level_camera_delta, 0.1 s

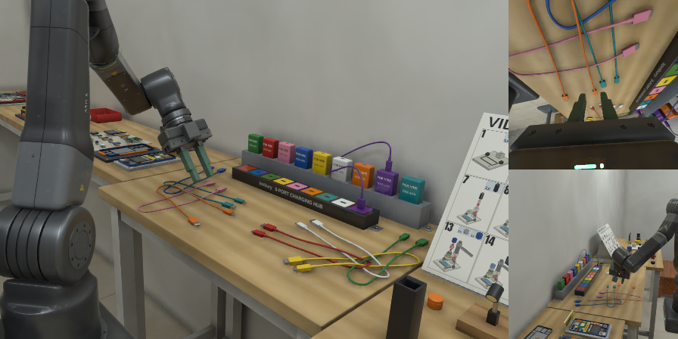R -107 313 963, 45 83 -33, 74 -14 65, 27. Base. Camera 385, 1 29 96, 100 -4 0

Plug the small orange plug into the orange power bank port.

R521512486480490495500 B500500500
